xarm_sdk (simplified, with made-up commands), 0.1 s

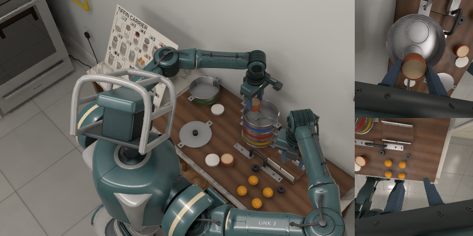R 413 -257 275, 1 0 -100, 34 -94 0, 40. L 570 30 191, 0 -1 -100, -100 -1 0, 49. Base. Camera -217 -587 1378, 36 51 -78, 74 -67 -10
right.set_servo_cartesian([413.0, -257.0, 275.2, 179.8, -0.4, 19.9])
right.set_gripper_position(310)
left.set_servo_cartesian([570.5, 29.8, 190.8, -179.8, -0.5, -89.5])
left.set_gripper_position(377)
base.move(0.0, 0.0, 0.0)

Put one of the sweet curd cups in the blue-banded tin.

right.set_servo_cartesian([411.2, -247.0, 268.2, 179.8, -0.4, 22.4])
right.set_gripper_position(480)
left.set_servo_cartesian([571.4, 28.7, 181.8, -179.8, -0.5, -89.0])
left.set_gripper_position(300)
base.move(0.0, -0.1, 0.0)
